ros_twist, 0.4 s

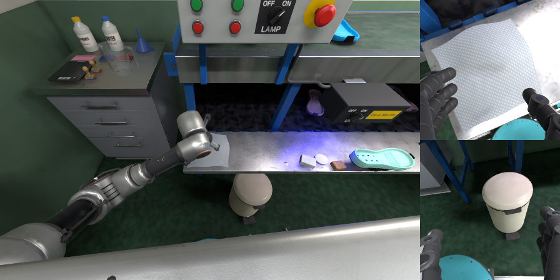R 170 -251 595, 80 3 -60, -5 -99 -12, 126, tips 0 -75 145, 23 74 147, 0 74 147, -23 74 147. L 532 -30 770, 34 -20 -92, -53 -85 -1, 89, tips 0 55 145, 23 -53 147, 0 -53 147, -23 -53 147. Base. Head -6 53. Camera 124 -7 1335, 60 -6 -79, -10 -100 0

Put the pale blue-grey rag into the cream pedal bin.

right_twist: {linear: {x: 0.000, y: 0.000, z: 0.000}, angular: {x: 0.00, y: 0.00, z: 0.00}}
right_gripper: {position: 0.126}
right_thumb: {thumb_x: 0.000, thumb_y: 0.000, thumb_z: 0.000}
right_index: {index_x: 0.000, index_y: 0.000, index_z: 0.000}
right_middle: {middle_x: 0.000, middle_y: 0.000, middle_z: 0.000}
right_ring: {ring_x: 0.000, ring_y: 0.000, ring_z: 0.000}
left_twist: {linear: {x: 0.022, y: -0.012, z: -0.085}, angular: {x: 0.24, y: 0.42, z: -0.02}}
left_gripper: {position: 0.090}
left_thumb: {thumb_x: 0.000, thumb_y: 0.000, thumb_z: 0.000}
left_index: {index_x: 0.000, index_y: 0.000, index_z: 0.000}
left_middle: {middle_x: 0.000, middle_y: 0.000, middle_z: 0.000}
left_ring: {ring_x: 0.000, ring_y: 0.000, ring_z: 0.000}
cmd_vel: {linear: {x: 0.000, y: 0.000}, angular: {z: 0.000}}
head: {pan: 0.00, tilt: 0.00}
